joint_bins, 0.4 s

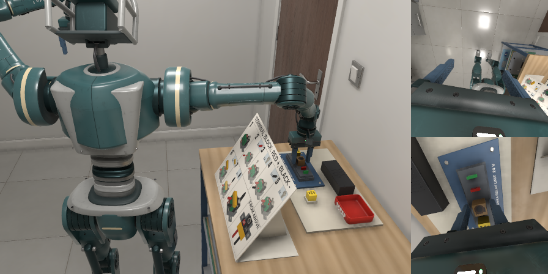R joints 51 106 -90 85 -73 53 -34, 213 -655 60, 1 1 -100, -15 99 0, 45. L joints 142 42 -110 104 -50 97 -122, 376 179 433, 0 0 -100, 0 -100 0, 110. Torso joints 487. Base. Camera -951 -313 887, 85 2 -53, 2 -100 0

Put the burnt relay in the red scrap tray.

128 128 128 129 127 127 129 0 128 128 128 128 128 128 128 255 128 128 128 128
